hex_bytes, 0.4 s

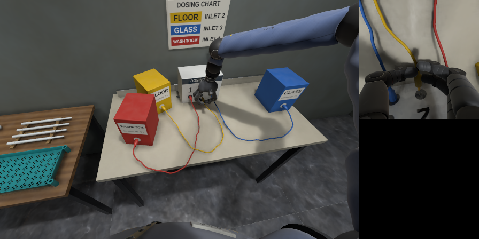R 151 631 705, -10 99 4, -99 -10 3, 1, tips 0 -14 158, 15 4 160, -15 15 160. Base. Head 0 48. Camera 686, 0 75 66, 100 0 0

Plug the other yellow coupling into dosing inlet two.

7C38178528017FD7F5FFF8007D581780081C81380081B81A800800800800800
